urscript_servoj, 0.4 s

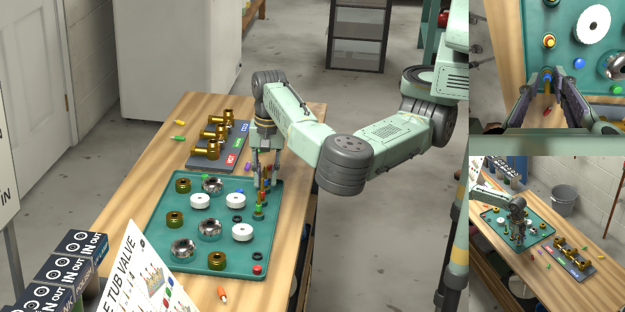R joints -75 95 83 131 -98 -92 22, 582 55 46, 0 0 -100, 98 21 0, 27. Torso joints 560. Camera 205 1430 869, 28 -84 -47, -95 -32 1
servoj([-1.3036, 1.6510, 1.4463, 2.2824, -1.7140, -1.6108, 0.3757])
rq_move(198)
set_torso([0.560])

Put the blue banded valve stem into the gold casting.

rq_move(240)
